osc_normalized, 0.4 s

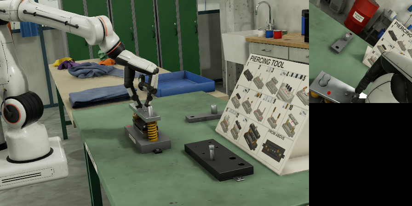R 466 -201 140, -1 0 -100, 100 -9 -1, 3, tips 22 48 177, 23 79 179, 9 64 89, -15 61 79, -31 60 72. Base. Camera 129 -1501 469, 27 93 -24, 95 -30 -9

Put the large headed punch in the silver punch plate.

[0.003, -0.001, 0.078, 0.000, 0.000, 0.000, 0.66, -0.009, -0.088, 0.001, -0.012, 0.113, -0.002, 0.000, -0.012, 0.059, 0.002, -0.022, 0.061, 0.000, -0.015, 0.042, 0.000, 0.000, 0.000]
